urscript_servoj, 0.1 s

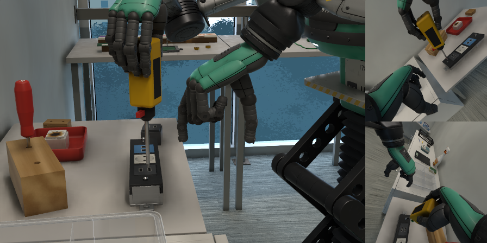R joints 71 21 -53 103 62 -84 11, 480 53 239, 1 1 -100, 56 83 1, 35, tips 20 22 124, 21 72 126, 4 71 126, -12 70 121, -28 67 109. L joints 37 72 -32 135 61 -69 31, 423 195 161, 0 -1 -100, -91 40 0, 54, tips 15 0 124, 15 -94 125, 6 -44 74, -10 -40 66, -22 -40 59. Torso joints 259. Base. Camera 690 822 394, -31 -90 -30, -94 33 -1
servoj([1.2362, 0.3612, -0.9166, 1.8010, 1.0821, -1.4637, 0.1997]) # right
rq_move(162) # right
set_thumb([0.020, 0.022, 0.124]) # right
set_index([0.021, 0.072, 0.126]) # right
set_middle([0.004, 0.071, 0.126]) # right
set_ring([-0.012, 0.070, 0.121]) # right
set_little([-0.028, 0.067, 0.109]) # right
servoj([0.6473, 1.2522, -0.5628, 2.3517, 1.0567, -1.1960, 0.5467]) # left
rq_move(111) # left
set_thumb([0.015, 0.000, 0.124]) # left
set_index([0.015, -0.094, 0.125]) # left
set_middle([0.006, -0.044, 0.074]) # left
set_ring([-0.010, -0.040, 0.066]) # left
set_little([-0.022, -0.040, 0.059]) # left
set_torso([0.259])
set_base([0.000, 0.000, 0.0000])

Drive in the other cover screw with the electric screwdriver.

servoj([1.1951, 0.4804, -0.8698, 1.9352, 1.0691, -1.5012, 0.2902]) # right
rq_move(200) # right
set_thumb([0.021, 0.060, 0.109]) # right
set_index([0.021, 0.048, 0.118]) # right
set_middle([0.005, 0.059, 0.121]) # right
set_ring([-0.012, 0.066, 0.120]) # right
servoj([0.6482, 1.2508, -0.5635, 2.3536, 1.0546, -1.1985, 0.5487]) # left
set_thumb([0.015, 0.001, 0.124]) # left
set_middle([0.006, -0.044, 0.073]) # left
set_little([-0.021, -0.040, 0.059]) # left
